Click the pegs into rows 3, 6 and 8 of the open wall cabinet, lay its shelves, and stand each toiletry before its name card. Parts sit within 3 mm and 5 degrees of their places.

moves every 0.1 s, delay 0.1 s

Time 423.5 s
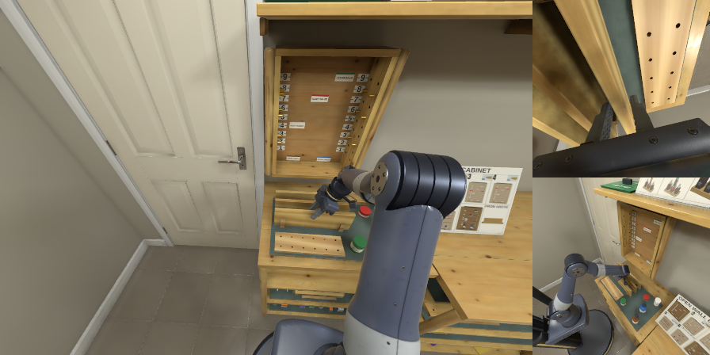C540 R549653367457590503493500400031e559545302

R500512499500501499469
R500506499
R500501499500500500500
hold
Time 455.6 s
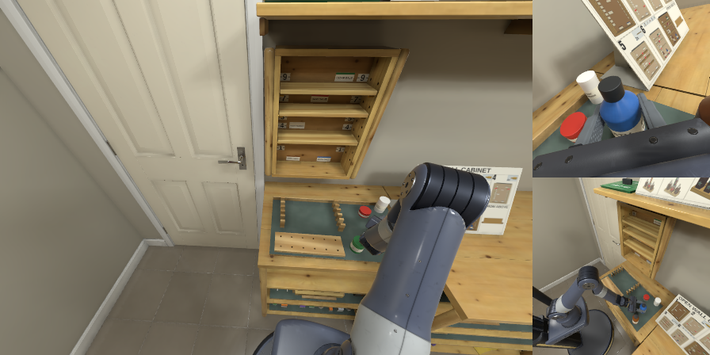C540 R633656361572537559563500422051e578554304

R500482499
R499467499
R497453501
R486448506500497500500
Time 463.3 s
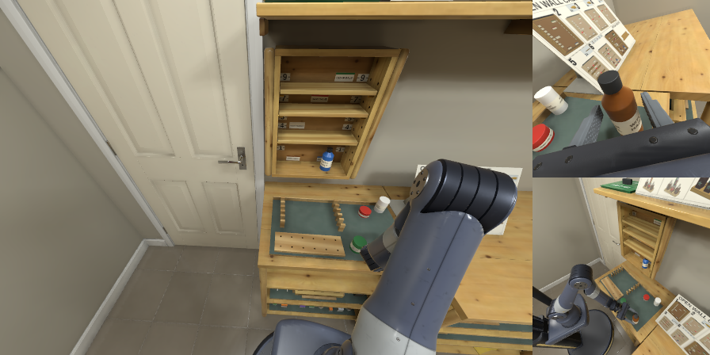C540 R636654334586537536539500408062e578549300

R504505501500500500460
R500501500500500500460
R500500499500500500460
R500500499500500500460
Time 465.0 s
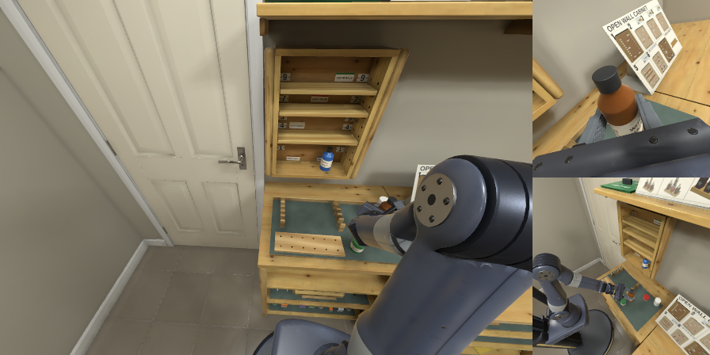C540 R604624356567537565570500428045e554530276

R439495538500480500500
R439494538500480500500
R438493538500480500500
R438493537500480500500
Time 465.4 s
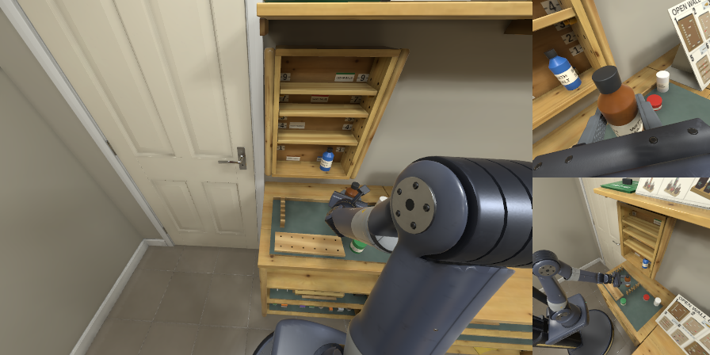C540 R577622373545537581587500451045e548530277

R438494537501480501500
R437494537501480501500
R438493537500481500500
R443494538500482500500
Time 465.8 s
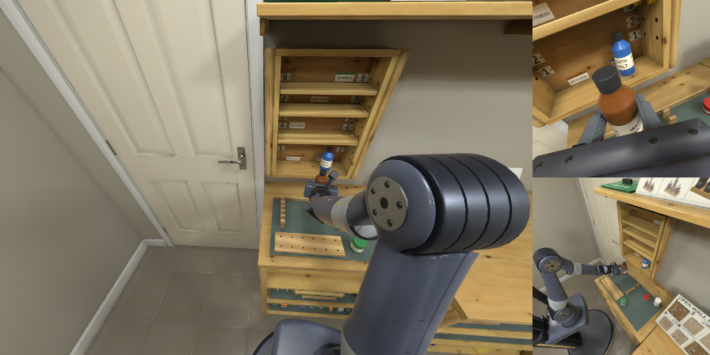C540 R550619389521537591598500478045e543532282

R452495540501484500500
R469497540501489500500
R486498537500495500500
R496499526500498501500
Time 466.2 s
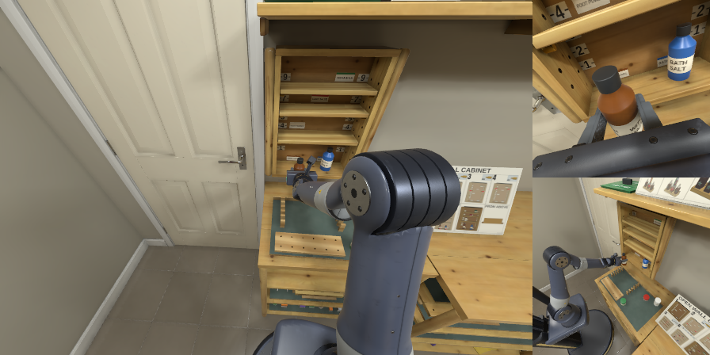C540 R535617406506537593600500494045e540537291

R500500514
R502500505
hold
hold
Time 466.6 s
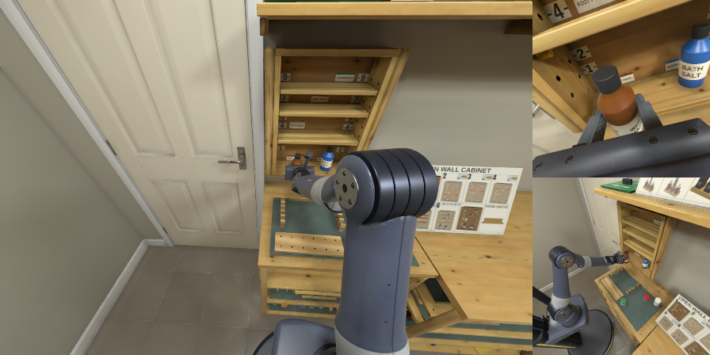C540 R535618410505537593600501495045e540538294

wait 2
R501498507
R501498516
R502500528
R503499536
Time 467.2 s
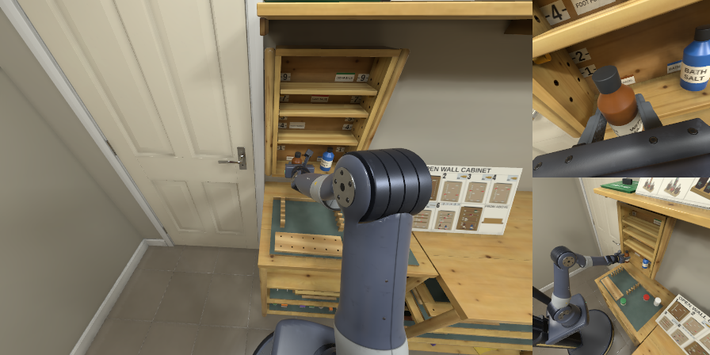C540 R535618415505537593600501495045e540541299

R503499539
R502499535
R502501524
R501503512
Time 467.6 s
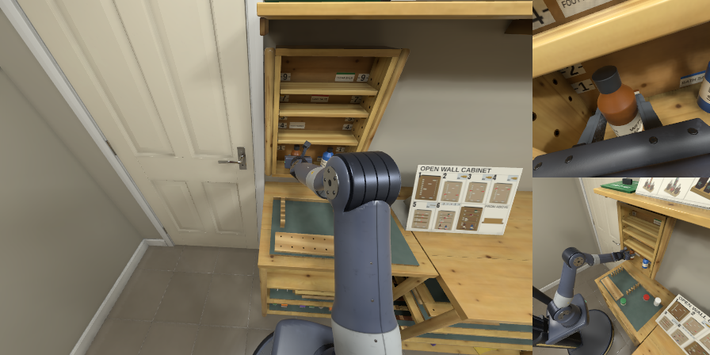C540 R536618431505537593600501495045e540549308

R501501503
hold
R501500499
hold
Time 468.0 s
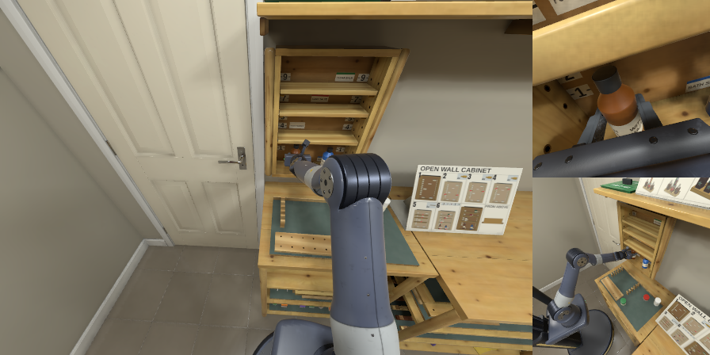C540 R536619434505537593600501495045e540550309

R501500499500500500511
hold
hold
hold
R500498497
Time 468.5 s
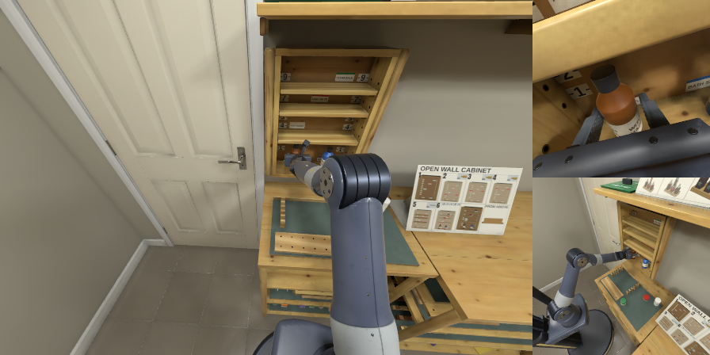C540 R536619434505537593600501495056e540550309

R500498491
R499498482
R498498468
R499497455
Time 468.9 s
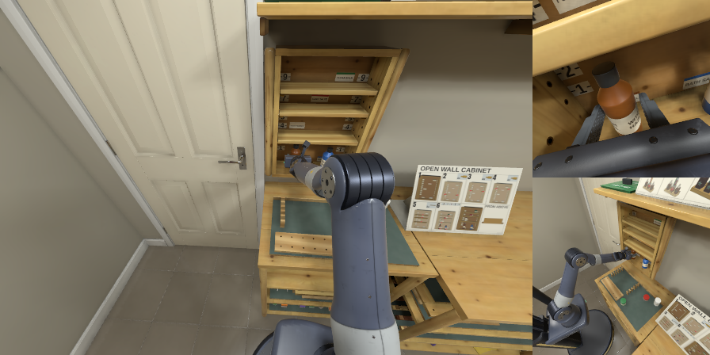C540 R536619428505537593600501495056e540546304

R504499445500502500500
R513501441500505500500
R532504448500510500500
R550506460500515500504
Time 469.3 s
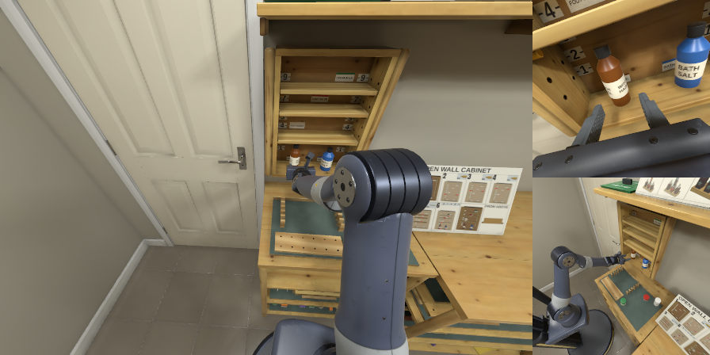C540 R540619405510536593599501490056e542536291

R562508474500519500500
R569509482499521500500
R571509485499522500500
R571509486500522500500
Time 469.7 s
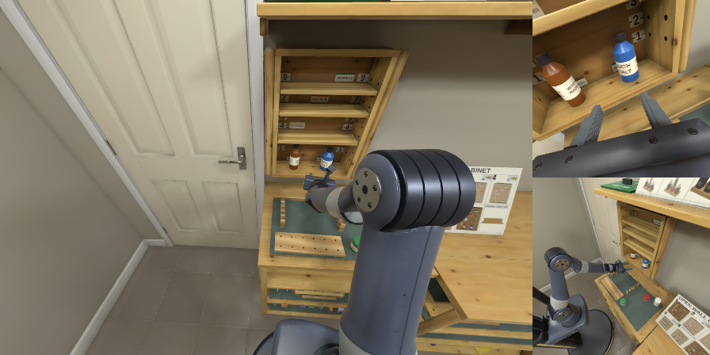C540 R566623394534537586593501463060e547536290

R570509486500522500500
R570509485500522500500
R571509484500523500500
R569510485499522500500
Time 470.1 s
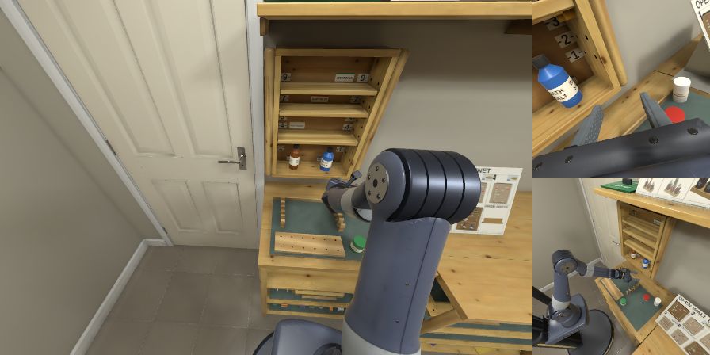C540 R596627388560537571576501435060e554539295

R566514486499520500500
R561519488500518499500
R548528494500514499500
R533533499500508500500
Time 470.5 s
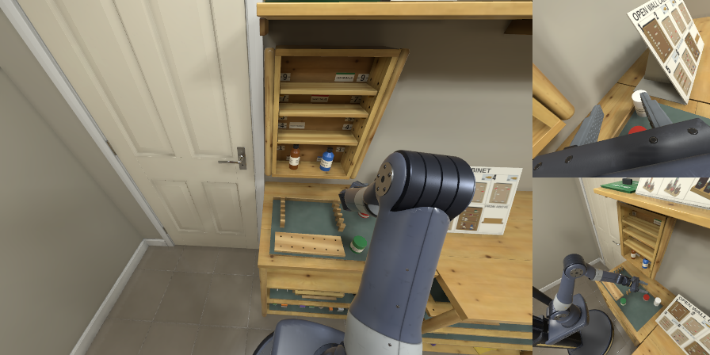C540 R623634383577537552556500417060e563547304

R518526501500504500500
R508516501
R502507500
hold
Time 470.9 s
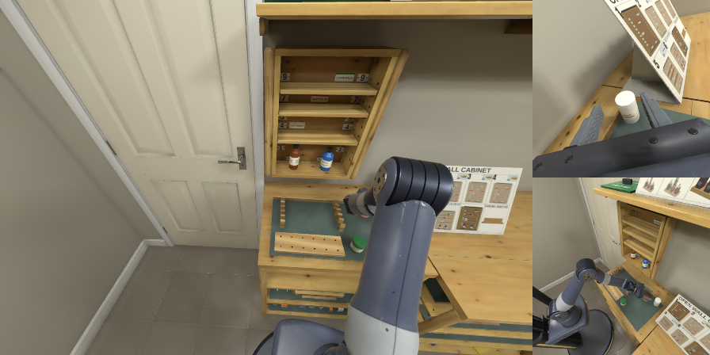C540 R629644384580537548551500414060e567553309

hold
R504504502
R510510505
R517518508
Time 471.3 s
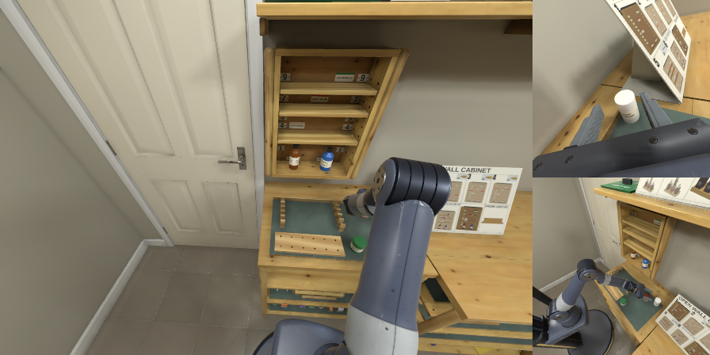C540 R631645385580537548551500414060e568556311

R521523511
R522525512
R521524511
R516517507
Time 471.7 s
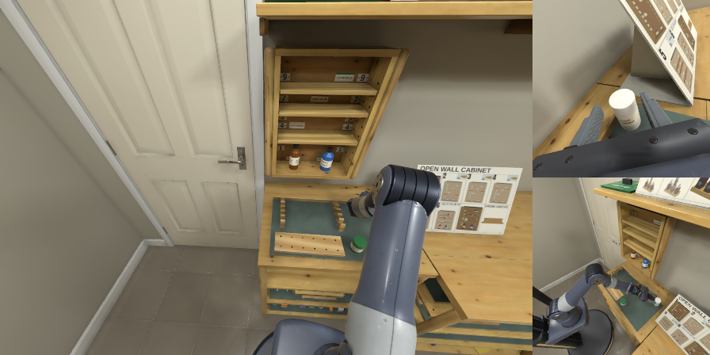C540 R639655390580537547551500414060e575566317

R509510504500499500460
R503504501500499500460
R501501500500500500460
R500499499500500500460
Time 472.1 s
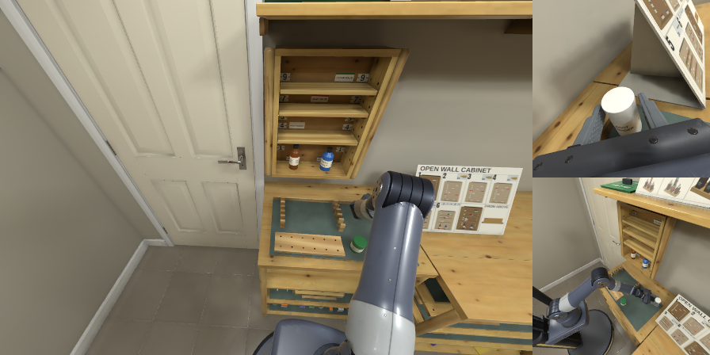C540 R643660392580537548552500414045e577569318

R500499499500500500490
R500499499501500500490
R500497499501500500490
R500490499500500500500
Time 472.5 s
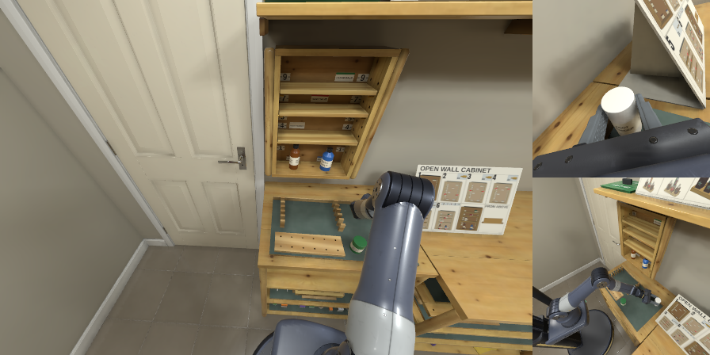C540 R643660392580537548552500414044e577569318

R500480499
R499464499
R496450499500499500500
R485443500500497500500
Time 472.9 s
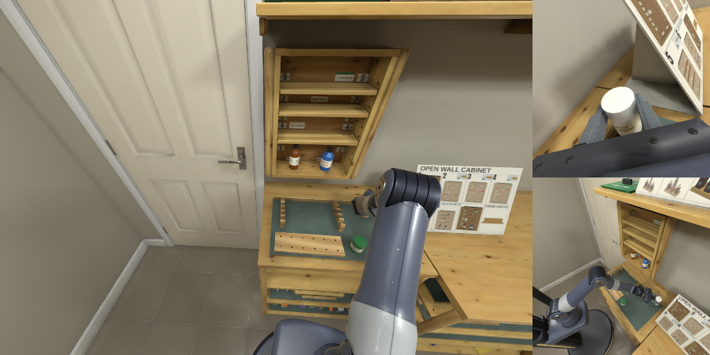C540 R643648392579537548552500415044e574560312

R474443501500494500500
R461451501500490500500
R451459502500488500500
R445464502500487500500
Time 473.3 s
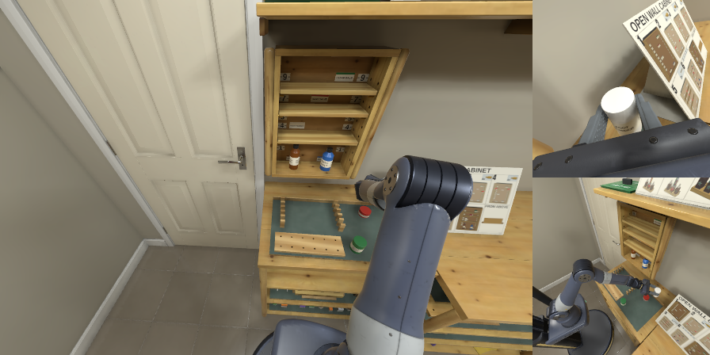C540 R629626393573537557561500421044e564544300

R442467502501486500500
R441469502501485500500
R440469503500485500500
R441469502500485500500
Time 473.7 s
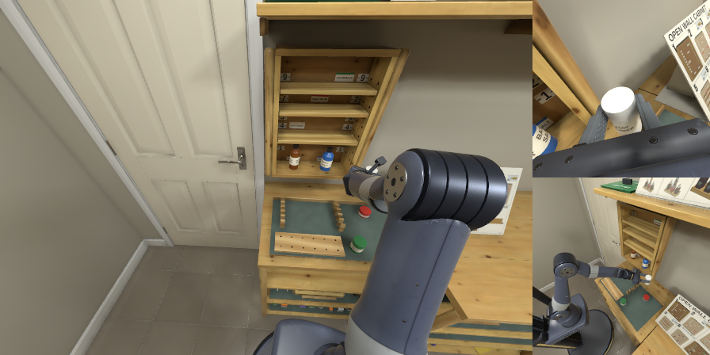C540 R604612394560537572577500436044e554535287

R441470502500485500500
R441469502500486500500
R440469502500486500500
R441469502500485500500
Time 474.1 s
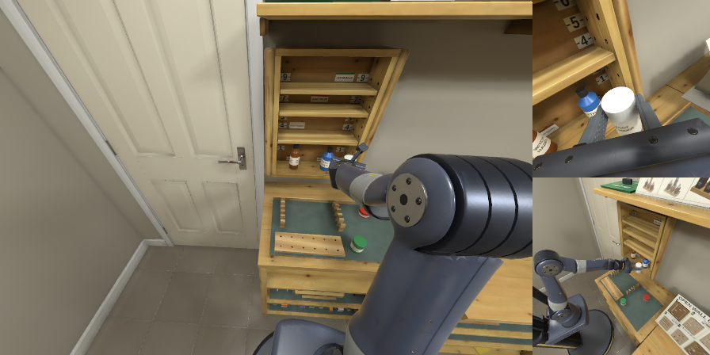C540 R578598395543536582589500454044e547530275

R440469502500485500500
R441469501500485500500
R440469502500485501500
R444470508501486501500
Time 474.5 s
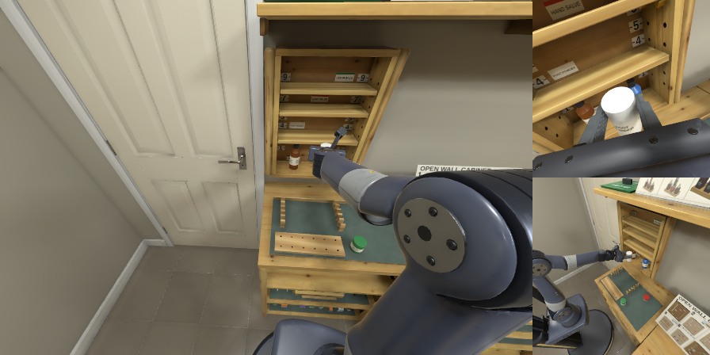C540 R552585396524537590597500474044e544527266

R451474516501487500500
R470484523500491500500
R488491527
R498496522
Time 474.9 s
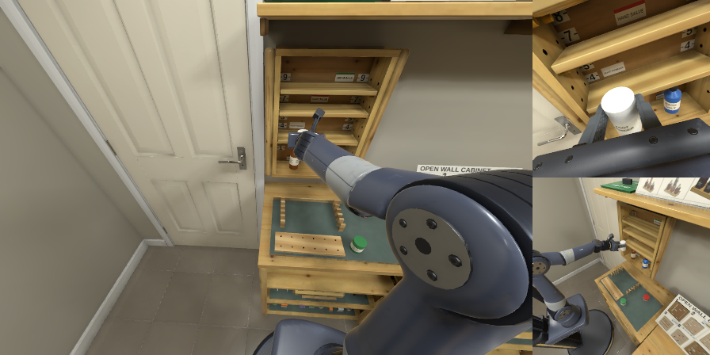C540 R534576404509536593599501490044e542529272

R501499512
R502499504
R502499500
R501498499500499500500
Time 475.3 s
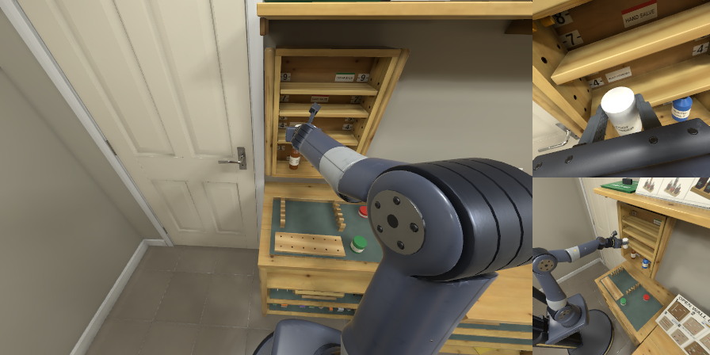C540 R534576409509536593599501490044e542530275

hold
hold
R502499506
R503500515
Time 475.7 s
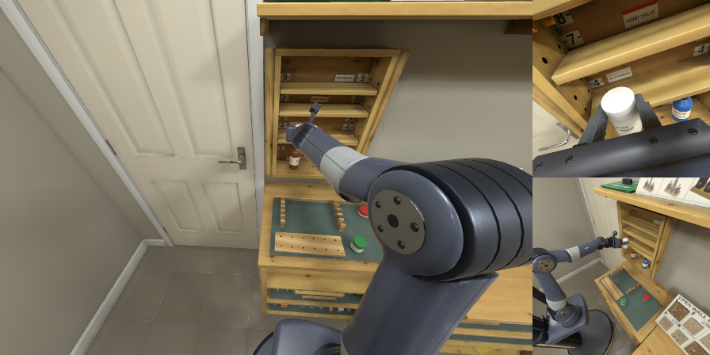C540 R534575409508536593600500491044e542530276

R504501527
R504500536
R505499539
R505499536
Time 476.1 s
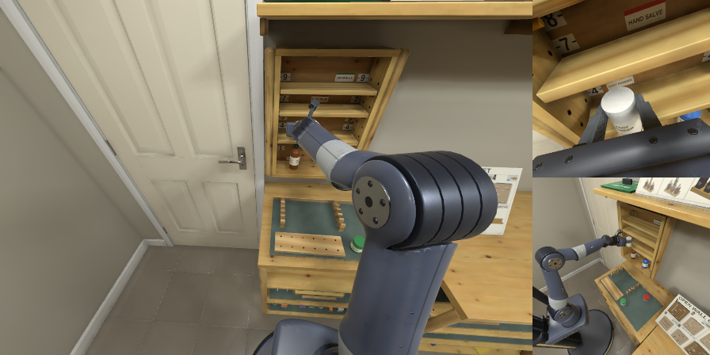C540 R535576423508537593600501491044e541535288

R504502525
R502504512
hold
R501500499
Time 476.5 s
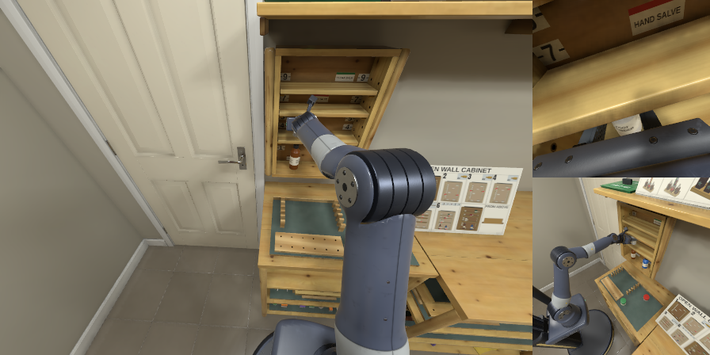C540 R536577432508536593600500491044e541539295

hold
hold
R501500499500500500511
hold
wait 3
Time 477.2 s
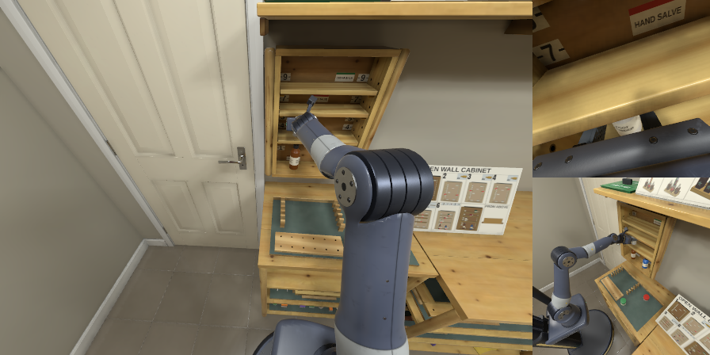C540 R536577432508536593600500491047e541539295

hold
R500498493
R499497485
R497496470
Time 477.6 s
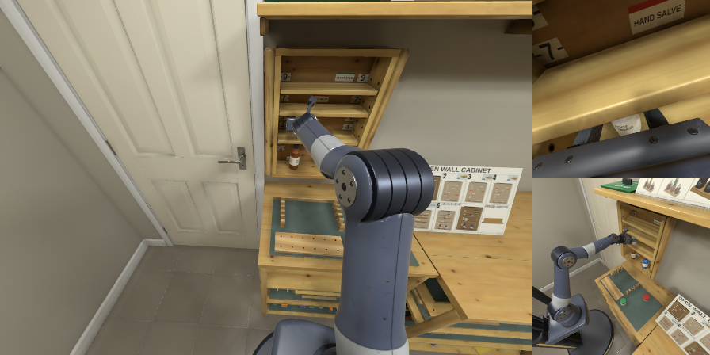C540 R536577431508536593600500491055e541538293

R496496454500501500500
R504501445500500498500
R517509444500498496500
R534520457499495493509
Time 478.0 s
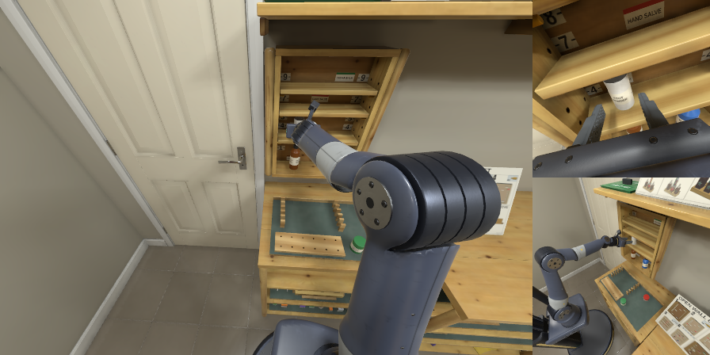C540 R537577411509536593600498491055e543529275

R549530477498492490500
R556536492498491490500
R555537494497492491500
R553537490496492492500
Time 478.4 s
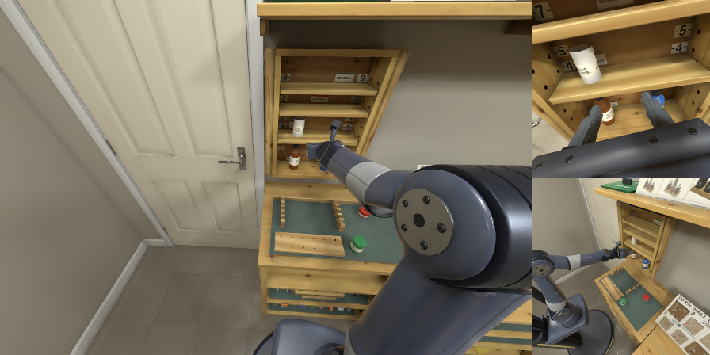C540 R557590402503537593599485503064e549529274

R551537485495491494500
R549538479495490496500
R545536473496490497500
R542536467496491498500
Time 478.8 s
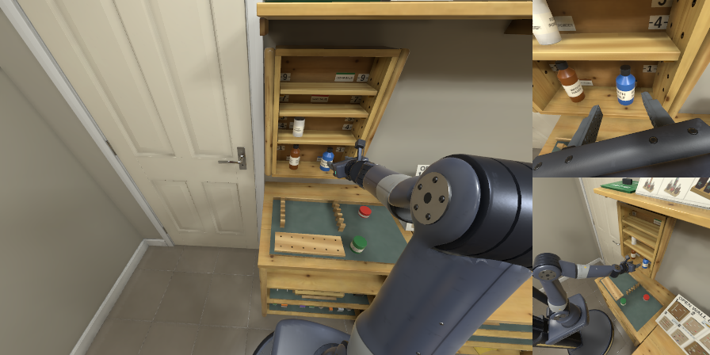C540 R578606395493543590596478518064e560532279

R538535462496491500500
R534533458496490502500
R530531454497490503500
R526529448498490505500
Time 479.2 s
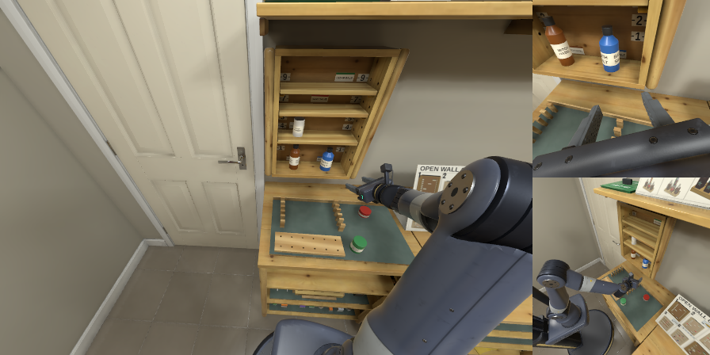C540 R594621378479547586592480533064e572535279

R521524445500491507500
R516520442501491508500
R511516440502491509500
R506513438504492511500
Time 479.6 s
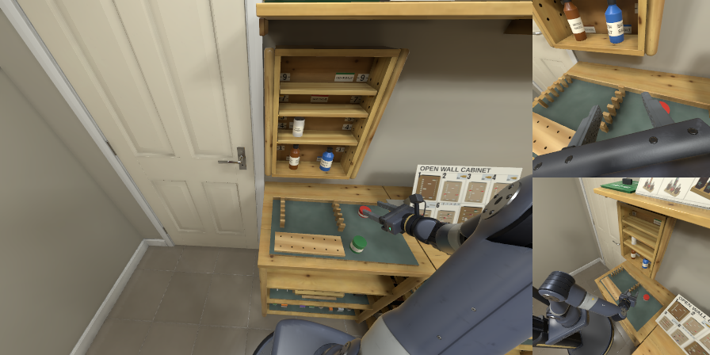C540 R603631354463543582588489546064e586539274

R501510438506493513500
R497516450506494512500
R493526470505496509500
R492528489503497505500
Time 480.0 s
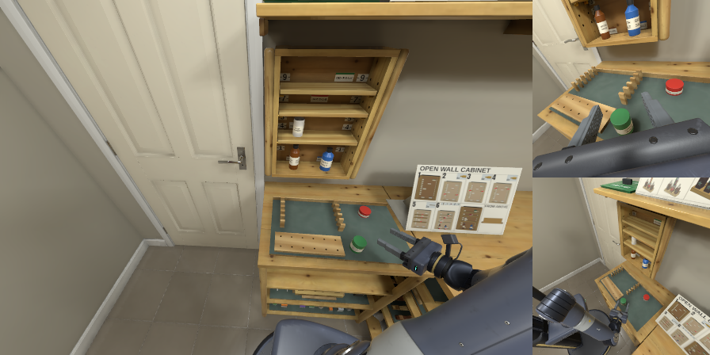C540 R603638331449528581585499553064e600547269

R494521499
R496511502
hold
hold
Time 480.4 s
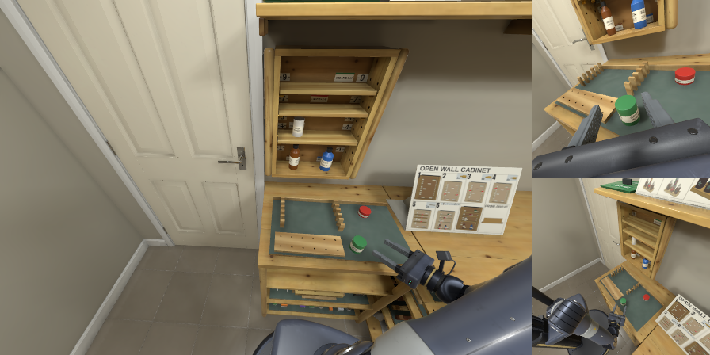C540 R600645329447525581584501555064e605551271

R500500500
hold
hold
hold
R499500500
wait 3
R497505505
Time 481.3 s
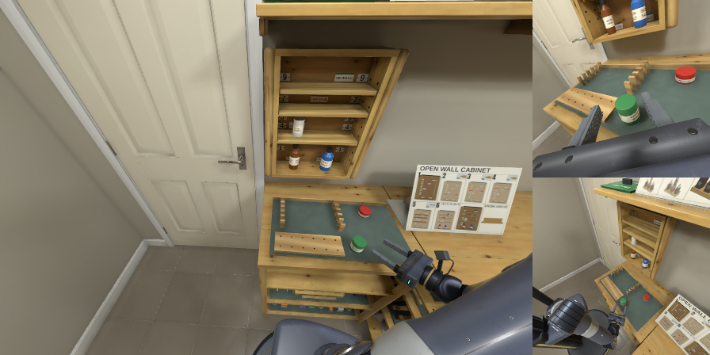C540 R600646329447526581584501555064e605551271

R493512510
R489520517
R486526522
R484529524
